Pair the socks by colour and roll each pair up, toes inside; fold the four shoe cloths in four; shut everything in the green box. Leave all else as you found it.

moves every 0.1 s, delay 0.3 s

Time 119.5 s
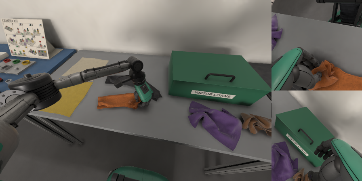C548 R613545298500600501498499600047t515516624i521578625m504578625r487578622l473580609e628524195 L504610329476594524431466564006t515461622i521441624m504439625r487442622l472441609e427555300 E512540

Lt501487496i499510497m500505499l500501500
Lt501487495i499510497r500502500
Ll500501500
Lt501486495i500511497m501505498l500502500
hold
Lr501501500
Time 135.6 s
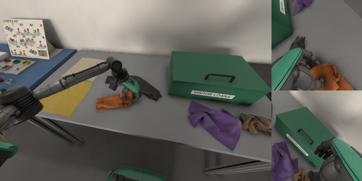C548 R613546298500600501498499600047t515516624i521578625m504578625r487578622l473580609e628524195 L491610336474597502403474504030t516472622i521430624m504426624r488427622l473425610e412560291 E512540

L498502500500500505500t501491497i500506499m500505499r500505500l500505500
L498502500499500505500t501491497i500506499m500505499r500505500l500504500
L498502500499500505500t501491497i500506499m500504499r500504500l500504500
L497502500500500505500m500504500r500504500
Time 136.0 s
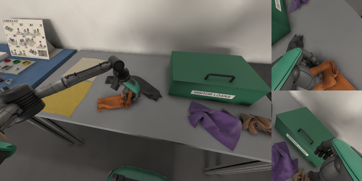C548 R613546298500600501498499600047t515516624i521578625m504578625r487578622l473580609e628524195 L490610336468595502405468503015t516464622i521436624m504432624r488432622l473431610e414559292 E512540

L496502500500500505500t501491498i500506499
L496502499500500505500t500490498i500507499m500503500r500503500l500502500
L497502500500500502500t500489497m500504499r500503500
L498501500500500499500t500488496i499508498m500504499r500503500l500503500
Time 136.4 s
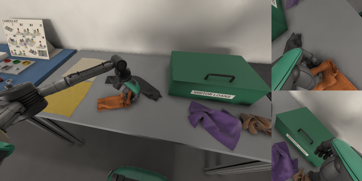C548 R613546298500600501498499600047t515516624i521578625m504578625r487578622l473580609e628524195 L489610336462593502407462504012t516463621i521437624m504435624r487436622l473435610e416559294 E512540

L497501500500500498500i499508498m500505499r500504499
L497501500500500498500i500509498
L498501500499500497500t500488496l500501500
L498501500t501487496i500509497l500502500
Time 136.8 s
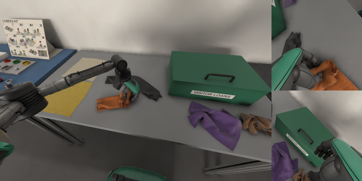C548 R613546298500600501498499600047t515516624i521578625m504578625r487578622l473580609e628524195 L489610336461592502408461504010t516463622i521438625m504437624r487438622l472438610e416558294 E512540

L498502500500499499500i499509497m500504499r500503500
Lt500486495
L499502500500500500500
Li500510497m500504499l500501500
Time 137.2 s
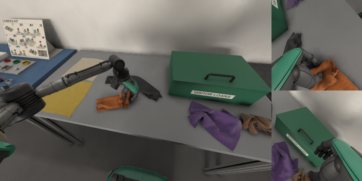C548 R613546298500600501498499600047t515516624i521578625m504578625r487578622l473580609e628524195 L488610336465594502407465504009t517463623i521439625m504438624r487440622l472440610e414558293 E512540

hold
hold
Lt501485495m501504498r501502500
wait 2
L497496499500499495500m500504499r500503499l500501500
L495491499500498490500i499511497
L493490499500498488500
